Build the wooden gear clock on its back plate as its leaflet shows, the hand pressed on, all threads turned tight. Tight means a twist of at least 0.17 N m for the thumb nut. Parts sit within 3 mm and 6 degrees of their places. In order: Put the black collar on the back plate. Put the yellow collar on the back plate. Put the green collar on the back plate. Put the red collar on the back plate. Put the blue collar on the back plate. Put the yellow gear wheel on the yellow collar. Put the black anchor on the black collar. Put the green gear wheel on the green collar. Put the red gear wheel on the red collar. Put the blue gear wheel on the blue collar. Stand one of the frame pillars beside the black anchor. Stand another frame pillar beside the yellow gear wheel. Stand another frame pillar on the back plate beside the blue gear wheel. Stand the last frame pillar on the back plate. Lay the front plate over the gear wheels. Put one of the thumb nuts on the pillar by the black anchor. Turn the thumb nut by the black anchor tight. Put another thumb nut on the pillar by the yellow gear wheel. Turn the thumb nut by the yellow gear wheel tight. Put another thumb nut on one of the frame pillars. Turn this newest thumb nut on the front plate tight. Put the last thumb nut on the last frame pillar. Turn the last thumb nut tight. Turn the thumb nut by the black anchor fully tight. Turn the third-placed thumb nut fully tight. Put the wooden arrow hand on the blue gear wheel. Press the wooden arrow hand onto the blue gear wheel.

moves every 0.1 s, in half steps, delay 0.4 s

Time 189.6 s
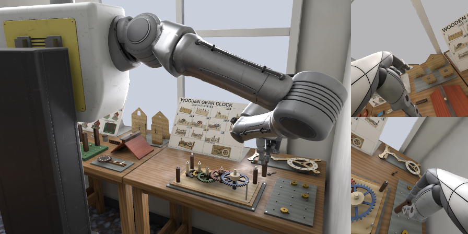C517 R571612469501600500564499577003t516537634i517564635m507548568r489547560e557533365 L427561593500600500467500406104t509510633i525388635m506387635r489387631e331493550

R492504497501496502500t500514495
Rt500514496
R497498499t500513496
Rt500513496
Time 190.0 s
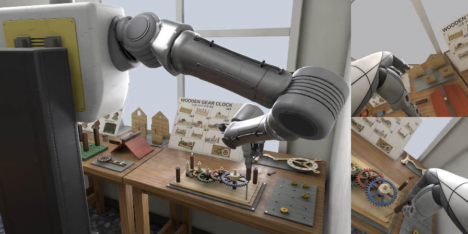C517 R561615467500600501549499587003t516537634i517564635m507548568r489547560e555532363 L427561593500600500467500406104t509510633i525388635m506387635r489387631e331493550

R497502497t500514496
R498504496502500499500t500514496
R498506496t500514496
R498506496t500514495
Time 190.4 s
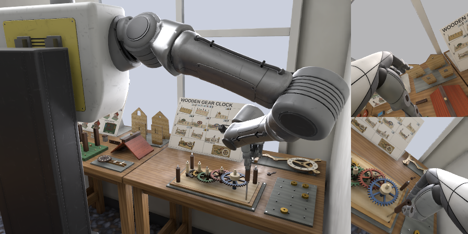C517 R561615467500600501549499587003t516537634i517564635m507548568r489547560e555532362 L427561593500600500467500406104t509510633i525388635m506387635r489387631e331493550

R497506499t500514495
R497508499t500514495
R497506499t500513496
Rt500513496
